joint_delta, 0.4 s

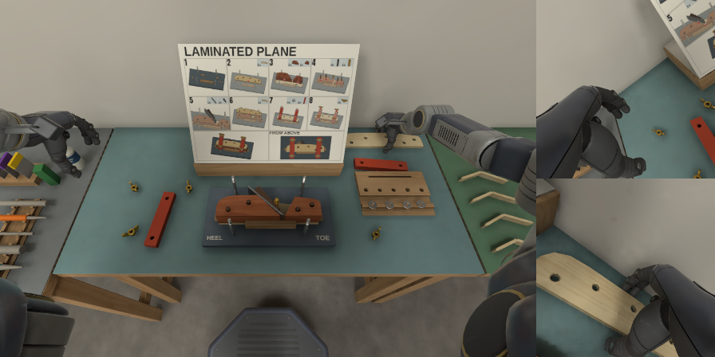R joints 40 73 -113 39 97 -25 1, 672 -373 14, 1 0 -100, 100 0 1, 70, tips 15 4 124, 24 89 126, 6 89 125, -10 40 66, -22 39 60. L joints 89 66 -70 113 64 -81 14, 430 377 242, 0 0 -100, -100 0 0, 67, tips 15 -6 125, 24 -88 125, 7 -88 126, -10 -41 66, -22 -39 60. Torso joints 679. Base. Head 0 57. Camera 103 1 667, 54 0 -84, 0 -100 0

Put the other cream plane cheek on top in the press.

R499496502496501500495479t500506500i500494500m500494500r500500500l500500500 L506493504490545509417485t501491500i500508500m500508500r500500499l500500500 B500500500
